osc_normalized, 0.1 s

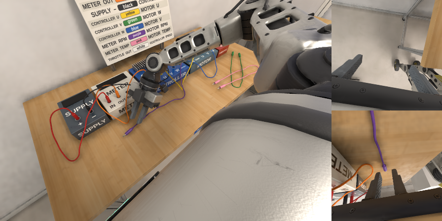R 369 -154 52, -12 64 -76, -98 -18 1, 25. L 294 429 216, 20 -3 -98, -15 -99 0, 110. Base. Head -43 54. Camera 94 -49 482, 43 -39 -81, -68 -73 0

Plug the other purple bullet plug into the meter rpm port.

[0.002, 0.007, -0.002, 0.011, 0.000, -0.006, 0.55, 0.000, 0.000, 0.000, 0.000, 0.000, 0.000, -1.00, 0.000, 0.000, 0.000, 0.000, 0.000]
